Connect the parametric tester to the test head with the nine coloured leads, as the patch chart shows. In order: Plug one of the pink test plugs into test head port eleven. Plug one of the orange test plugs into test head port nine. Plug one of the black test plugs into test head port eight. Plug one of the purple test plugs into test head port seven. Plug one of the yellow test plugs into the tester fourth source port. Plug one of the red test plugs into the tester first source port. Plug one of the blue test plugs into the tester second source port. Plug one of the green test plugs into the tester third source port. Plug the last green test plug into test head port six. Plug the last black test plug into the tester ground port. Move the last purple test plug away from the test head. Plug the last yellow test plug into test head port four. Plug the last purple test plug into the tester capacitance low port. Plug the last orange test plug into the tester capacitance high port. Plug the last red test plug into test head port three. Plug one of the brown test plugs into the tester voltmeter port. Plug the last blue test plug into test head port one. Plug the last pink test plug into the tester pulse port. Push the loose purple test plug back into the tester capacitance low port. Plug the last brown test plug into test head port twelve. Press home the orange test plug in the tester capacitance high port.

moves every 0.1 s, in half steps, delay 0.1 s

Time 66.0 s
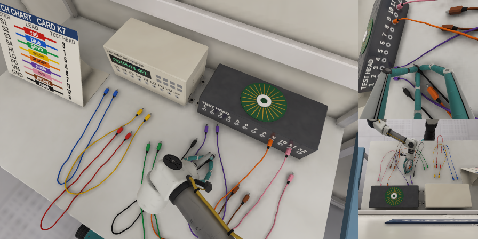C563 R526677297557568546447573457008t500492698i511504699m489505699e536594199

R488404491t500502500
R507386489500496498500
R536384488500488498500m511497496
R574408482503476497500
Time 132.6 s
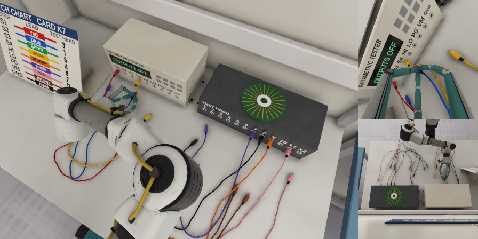C563 R454668358537559572473581448005t500496698i511504700m490505700e495588263

R510542490
R501526496i487497496m514496496
Rt500502500
hold
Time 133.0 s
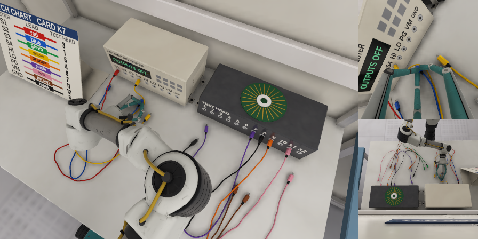C563 R458676356538559572473581448004t500497697i511502699m489503700e498592262

Rm514497495
Ri487496496m513496495
Ri488497497m512496496
Rt500499500i490498497m511497496
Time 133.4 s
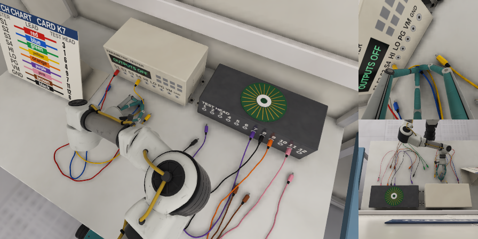C563 R458676356538558572473581448004t500497697i511502699m490503700e498592263

R498496500t500493501i496502498m504502498
R498490500t500491502i499504499m500503499
R498484500t500485502i506507500m494507500
R497468497t500494501i502504500m498504500
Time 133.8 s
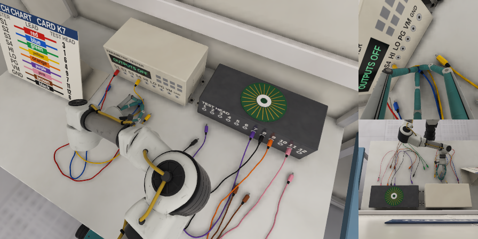C563 R458676356538559572473581448009t500491699i511504699m488504700e498592262

R495448495t500492500i507506500m494505500e505470489
R494424482498500502500t500493500i510506500m494504500e511452478
R494402462495498503500i507504500e521436462
R501418449490496506500i503501500
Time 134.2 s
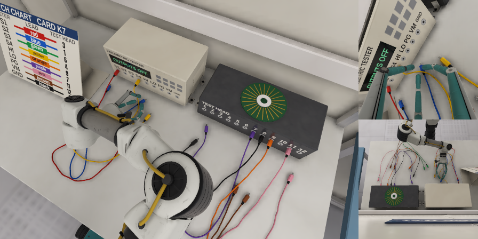C563 R457669355538559571473581448029t500479699i518511699m482511700e498588261

R513464445481494510500
R517510463481494510500
R512536492486496507500
R502536511
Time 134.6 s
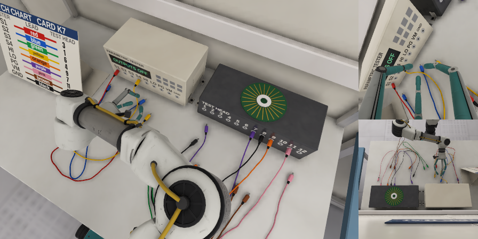C563 R459662347533566568471576441036t500476700i521513699m479512700e505581253

R495524513
hold
hold
hold
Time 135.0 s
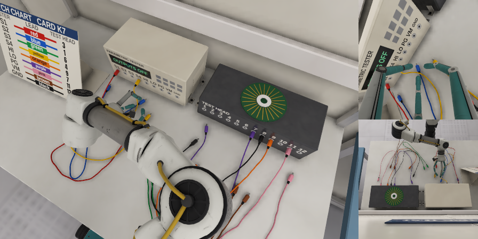C563 R459667348532568566470573439036t500476700i521513699m479512700e505584254

R498504508500506500500t500503500i498499500m503498500
R497508520500514500500t500505500i496498500m505497500
R496514534500524500500t500505500i496498500
R494518544500532500500t500504500i496498500m503498500
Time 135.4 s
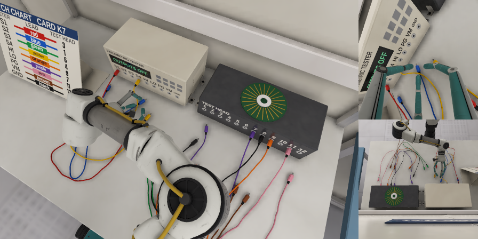C563 R460667350534568565469573440031t500479700i520512699m482511700e504585256

R493518548500536500500t500501500i500499500
R494518546500534500500t500505498i495496498m507496497e435526553
R494522534500526500500t500501500i499499500m501500500e450526540
R495526521500516498500t500503499i497499499m503498499e465522527
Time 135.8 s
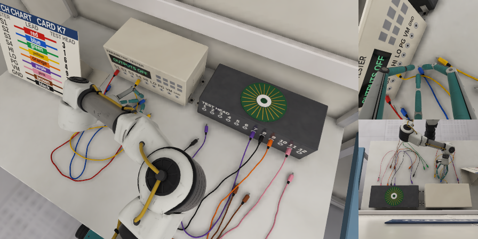C563 R460671356544569557458573446022t500483699i516509699m486508699e494589264

R498532510t500505499i494497499m506497499e479524518
R499532504t500499501i500500501m497502501
R498524502500502500500t500497501m495505502
Rt500499501i501501502m499505503
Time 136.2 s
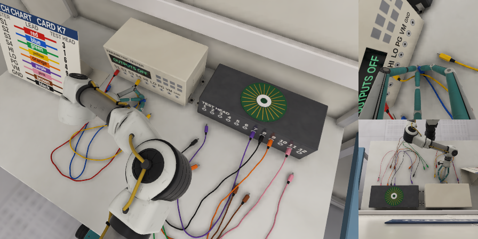C563 R460675359549568554454573449010t500487698i511507698m491501697e489592268

R500510500t500505500i497498501m502506503
R502510498500500500500t500505500i496497500
R504510499t500505500i495497500m504506502
Rt500502499i495497498m505506500
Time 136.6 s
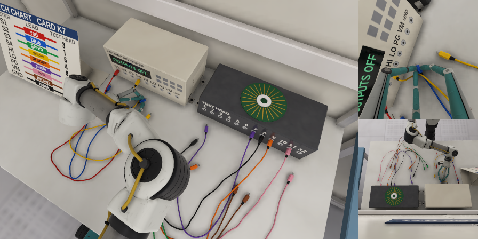C563 R459676359549568555454573450011t500489699i511506700m489497698e489593269

Rt500507497i490495496m511503498
R502508498i490495496m512503498
Rm511504499
Rt500506499i489495497m511504499
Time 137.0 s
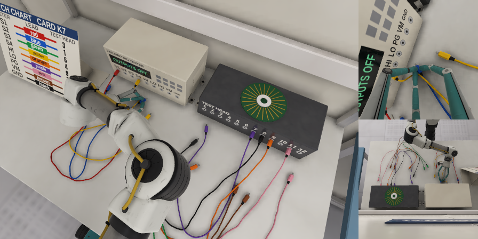C563 R459677359549568555454573450007t500492698i510504699m490495697e489593268

Ri489495496m511504498
Rt500506498
Rt500506498m511504498
hold
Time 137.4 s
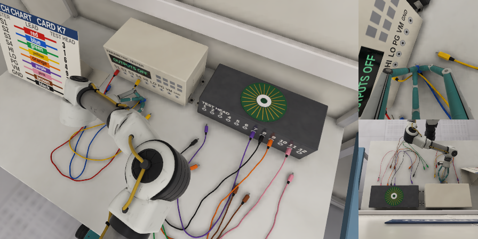C563 R459677359549568555454573450006t500492698i509505699m491494697e489593268

R501494496i489494496
R504476493
R521462478503496497500
R551458458508492492500t500504499i493497498m510503499
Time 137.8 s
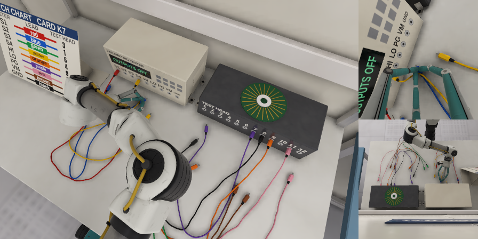C563 R460675359549568555454573450000t500494698i505502698m492497697e490593268

R579468440513488489500t500505498i494496497m510500497
R598484432513486487500t500497502i503501502m500505502e587470424
R574496447510490490500i503501501e565480441
R542498469506494493500e537490465
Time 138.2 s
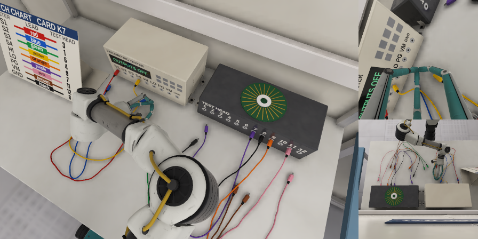C563 R473670351549561562462579452001t500493699i505503699m493502699e501588259

Rm500501500
hold
hold
R494486492i501501500m499501500
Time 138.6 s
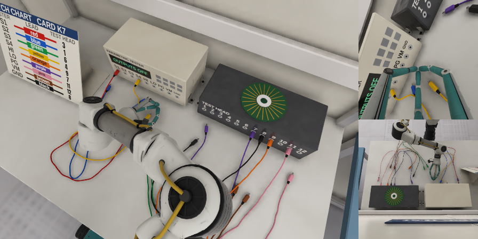C563 R476670348549559564464580453004t500491700i507504699m493504700e505586255

R491476488t500494500i506503500m494503500
R491476488t500488500i510506500m490506500
Rt500486500i512507500m488507500
hold
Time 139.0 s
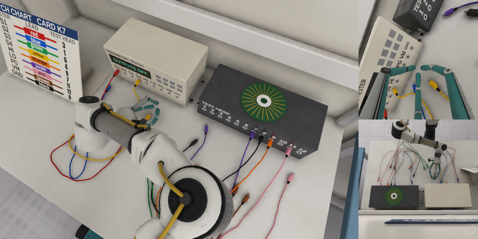C563 R475668347549559564464581453021t500483700i514508699m486508700e505585254

hold
hold
hold
R492478492
R482458488500504502500
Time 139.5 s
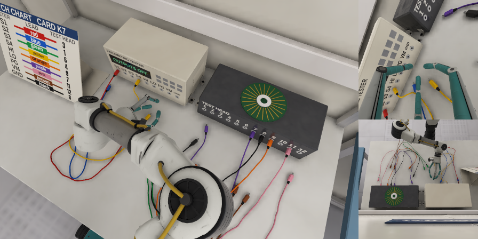C563 R475667346549559564464580453035t500476700i520512699m479512700e505584254

R456442486497514503500
R429442488494524507500
R406458497492534508500e409484565
R400478508490540510500
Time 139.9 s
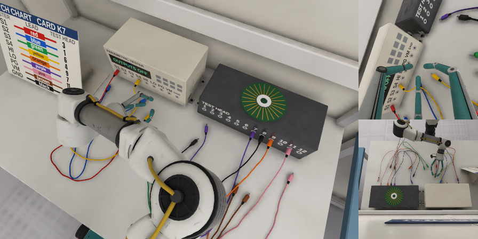C563 R469659344552562559458579455035t500476700i520512699m479512700e502581256

R412510525490538508500
R433536540492532508500
R463550543495522505500
R487546538
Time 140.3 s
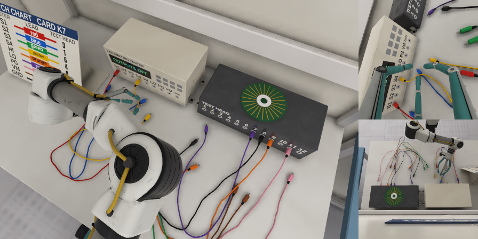C563 R456662348560567544446574460035t500476700i520512699m479512700e485583268

R501530523
hold
hold
hold
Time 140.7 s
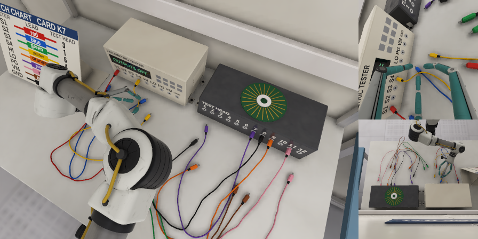C563 R456667351561568541444573462035t500476700i520512699m479512700e480588272

hold
R511504517497502505500t500504500i498499500m503498500
R523508534493504511500t500505500i496498500m504497500
R539514554490506518500m504498500
R545518562487508522500t500504499i496498499m504498499
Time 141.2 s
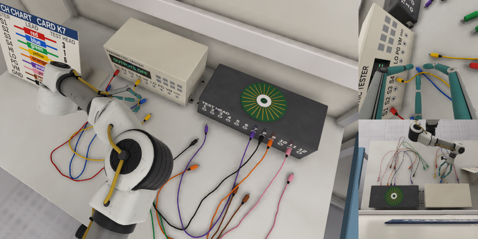C563 R458667353559570540442572461029t500480700i519511699m482510700e481589272

R537524552490506518500t500501500i499499500m501500500
R523530534493504513500
R507532514t500499500
R496532501
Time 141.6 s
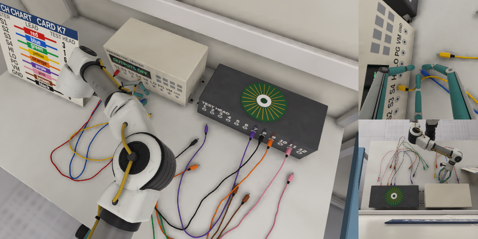C563 R464672362553578533433562459024t500482700i516509699m484509699e482595272

R485526493
R476516486
R468506480
R464500477
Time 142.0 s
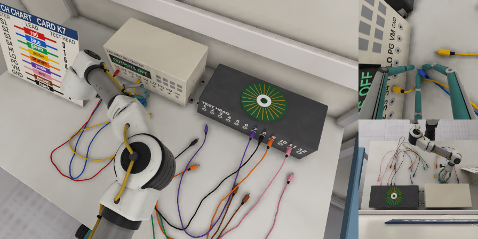C563 R462677361552579532432561459024t500482699i516509699m484509699e482597273

R462498477
R464498479
R464498479i500502501m499502501
R466496478
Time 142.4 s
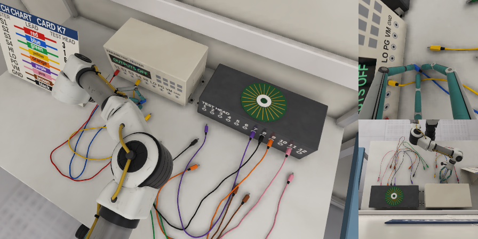C563 R457677358552579533433562459023t500482699i516508699m484508699e480597273

R470486481
R475474484t500497500i503504500m499505500
R486458489500498498500t500494500i506504500m495507500
R499450487503494495500t500495500i505502500
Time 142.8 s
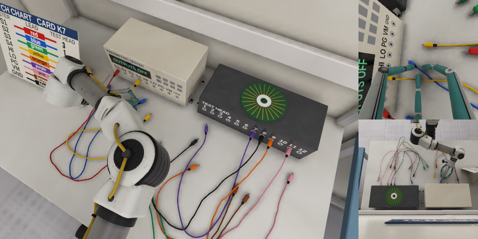C563 R452675355552579533433562459026t500481699i516510700m483510700e479596274

R512458482509488488500m496503500
R521470478512484482500m499499500
R523482479513482480500m501498500
R518490484510486484500
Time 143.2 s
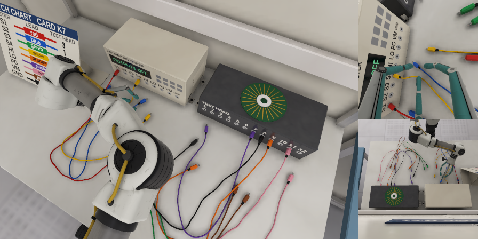C563 R454669353554575538438567458037t500476699i521512700m478514700e482591272

R510492490507490489500
Rm500499500
hold
R498498498
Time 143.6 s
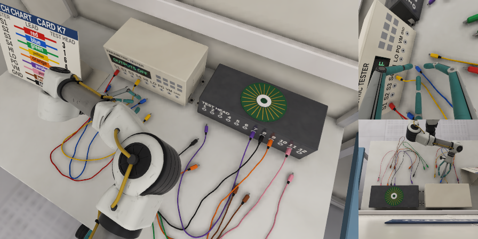C563 R456667351557569546446573458036t500476699i521512700m479513700e484588270

hold
hold
R504506511500498498500t500505500i495497500m505497500
R509514525
R512524538500496498500t500501500i498499499m502499499e494516507
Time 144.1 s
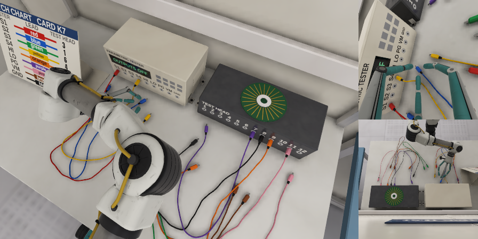C563 R457667352557568546447573457030t500479699i519511700m481511700e485588270

R513528540500494498500t500505499i493496498m507496498
R509530531t500501500i499500500m501500500
R506530520500496500500
R502530509
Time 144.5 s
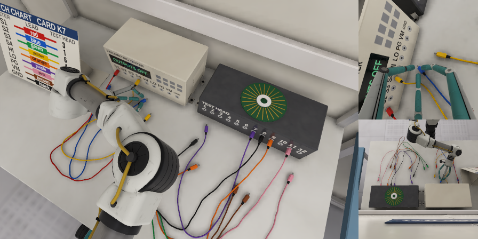C563 R459672358556568547448573456021t500482699i514508699m486508699e483591271

R499526504
R498518500i501500500m499500500
R498510500t500502500i498498500m503498500
Rt500505500i496497500m504497500
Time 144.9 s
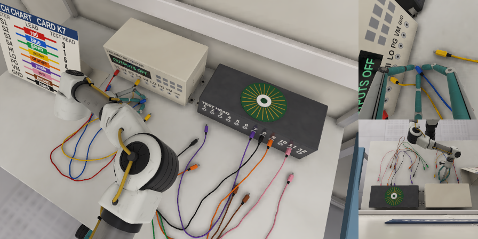C563 R460677359556568547448573456024t500481699i516509700m484509700e483594272

R498502500m505498500
R498502500t500505500i495498500m505498500
Rt500505500i495498500m505498500
Rt500505500i500501500m500501500
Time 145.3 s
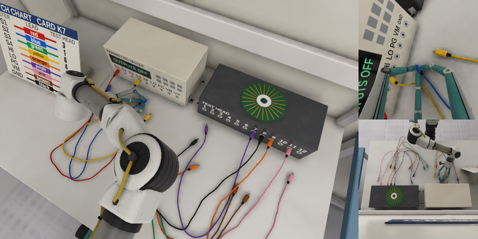C563 R460677359556568548448573456013t500488699i512506700m489506700e483594272

Rt500502499i495498498m506498498
R498500500t500506498i488495496m512495496
Rt500507497i486494495m514493495
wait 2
R495478493
R491456488
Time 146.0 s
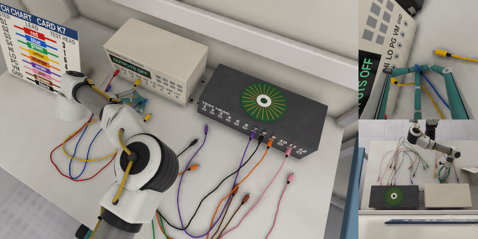C563 R460677359556568548448573456008t500492698i511504699m490504700e483594272

R488420483
R480398479500498498500
R460394485502488498500
R436406493503476497500
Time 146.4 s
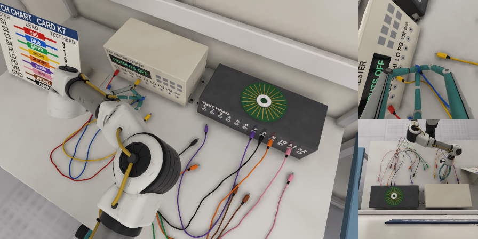C563 R458668357556568548449573456007t500493698i511504699m490504700e484589270

R416434507505466495500e484462496
R405464519505460495500e479476503
R402488525507454495500e478492507
R403500529507454495500e484502509
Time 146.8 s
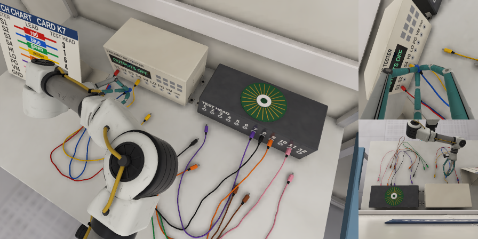C563 R447656358549566558458575450007t500493698i511504699m490504700e482582269

R419528533507458495500e485518513
R434554536507466495500
R462566532505476497500
R484560525
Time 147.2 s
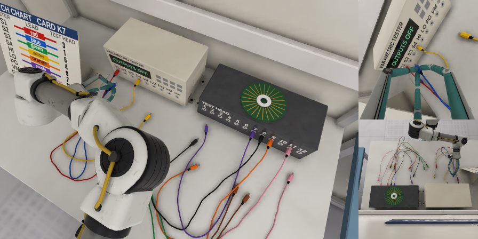C563 R432659364535562570472578444007t500493698i511504699m490504700e479583271

R495538513
hold
hold
hold
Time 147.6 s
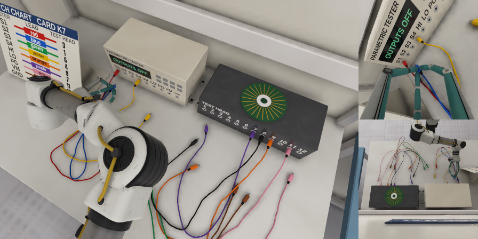C563 R430666367532561572476579444007t500493698i511504699m490504700e478588273

hold
R506498512t500506498i485494495m515494495
R515496526498498502500t500509497i483492493m518492493
R527494545498496502500i482492493
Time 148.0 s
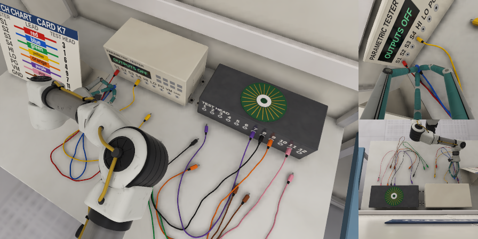C563 R430667368531561573476579444007t500493698i511504699m490504700e478588273

R532494557
R531496554
R525496545
R517496533
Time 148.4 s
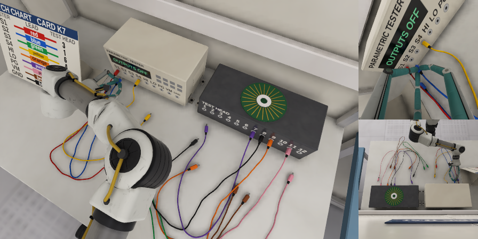C563 R435666377530562572476578442006t500494698i511504699m490503700e480590272

R513496524
R508498518
R505502513
R506502512
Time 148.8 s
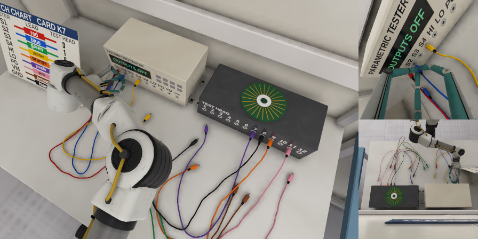C563 R438666381530562572476578442006t500494698i511504699m490503700e480592273

R506500510
Rt500503499i481493492m520494492
hold
R503500505i482494493m519495493
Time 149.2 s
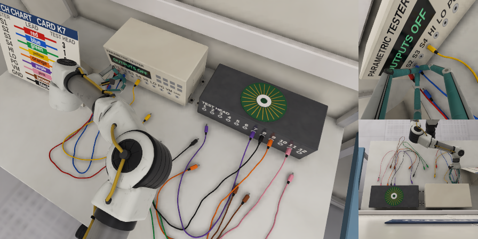C563 R439666382530562572476578442003t500497696i510503699m490502699e480592273

hold
hold
R503500507t500506498i475490489m526492489e496498501
R504500509t500507498i473490489m528491488
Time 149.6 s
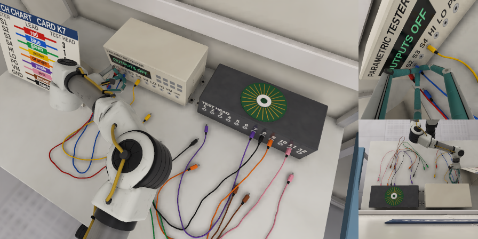C563 R439667382529562572476578442003t500498696i510504699m490503699e480592273

R506498512i473490488
R508500512i474490489m527492488
R509500514t500505498i475490489m526492489
R511500515t500503499i476491490m525492489
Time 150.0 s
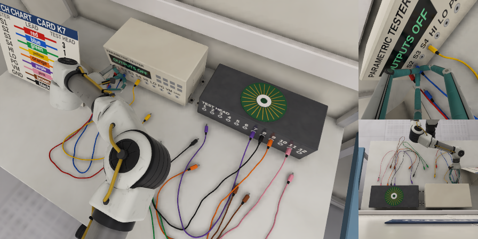C563 R439666383529562572476578442002t500500696i510505699m490504699e480592273

R512500517
R512500517
Ri474488489m528491489
Rt500502500i473487488m529490488
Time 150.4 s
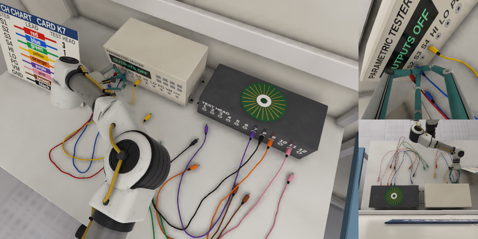C563 R439666383529563572476578442003t500501695i510507699m490505699e480592273

hold
Rt500501500i473488488m529491488
hold
Rt500500501i474489489m528492488
R508502510i486494495m515496495
R505504505t500501500i500499500m500499500
R504506501t500499499i501500500m499500500
R499508496t500498500i501501500m499500500
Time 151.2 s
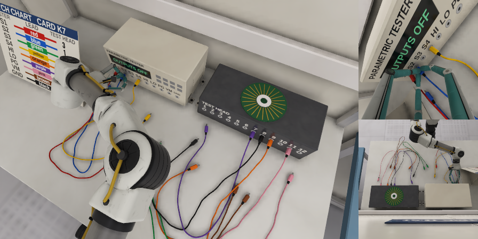C563 R440666384529562572476578442005t500501696i510507699m489506700e480592273

R496506491t500497501i502502500m500501500
Rt500497501i502502500m499502500
Rt500488502i504502500m497504500
Rt500484503i502501500m497504499
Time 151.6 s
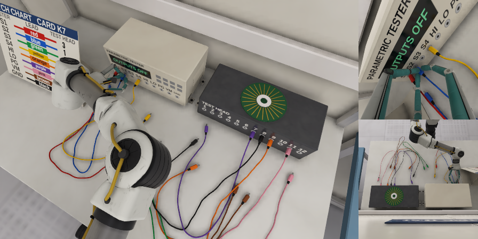C563 R440667384530562573476578443009t500498696i512508700m486506700e480592273

Rt500483504
Rt500494502m500500499
Rt500500501m501499501
Rm501499501
